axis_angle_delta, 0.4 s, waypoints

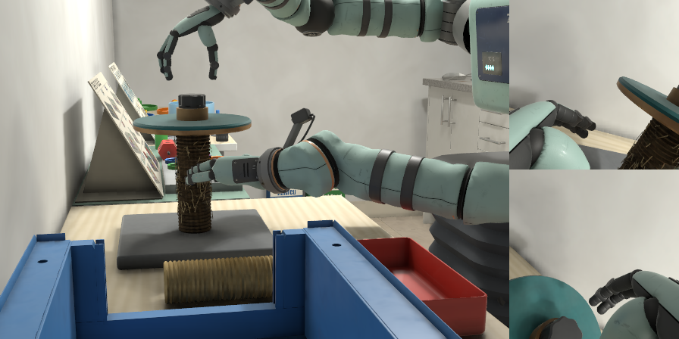R 631 -47 1096, 0 0 -100, 100 -8 0, 59, tips 13 4 105, 18 75 106, 4 76 106. L 595 66 945, 12 -95 -30, -99 -12 -1, 81, tips 13 8 104, 18 -86 105, 3 -87 105. Base. Camera 707 1099 1152, -15 -97 -19, -99 16 -1

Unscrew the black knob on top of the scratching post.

right position: 0.0 -0.1 0.0; gripper: 5.9; thumb: 0.0 0.0 0.0; index: 0.0 0.0 0.0; middle: 0.0 -0.1 0.0
left position: 2.5 -3.7 -1.4; rotation: -0.97 -0.09 0.23 5.8; gripper: 8.0; thumb: 0.0 -0.1 0.0; index: 0.0 -0.1 0.0; middle: 0.0 0.1 0.0
base: 0.0 0.0 0.0
